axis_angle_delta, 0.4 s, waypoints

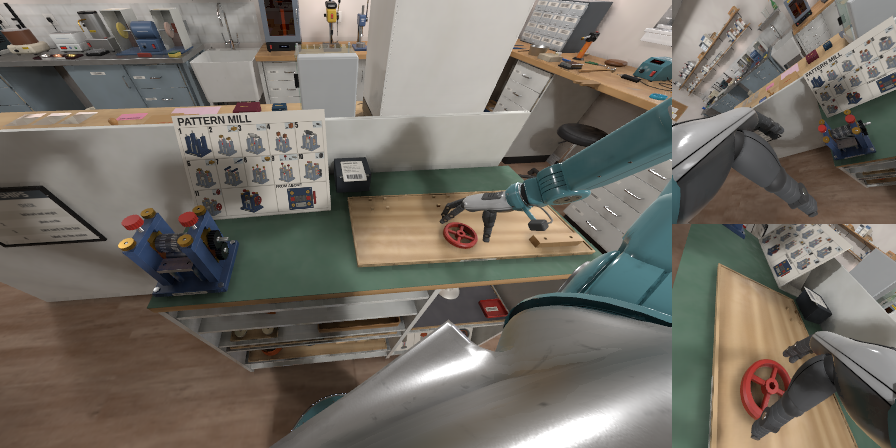R 306 -557 909, -1 1 -100, 94 34 0, 96, tips 15 -11 123, 24 105 124, 7 105 125. L 413 230 1322, 0 0 -100, -100 0 0, 96, tips 15 12 123, 21 -106 124, 4 -106 125. Base. Head -30 48. Camera 129 -39 1382, 58 -34 -74, -50 -87 0

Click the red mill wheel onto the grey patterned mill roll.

right position: 0.1 -0.1 -2.4; rotation: -0.72 -0.68 0.13 0.1; gripper: 9.5; thumb: 0.0 0.0 0.0; index: 0.0 0.0 0.0; middle: 0.0 0.0 0.0
left position: 0.0 0.0 0.0
base: 0.0 0.0 0.0
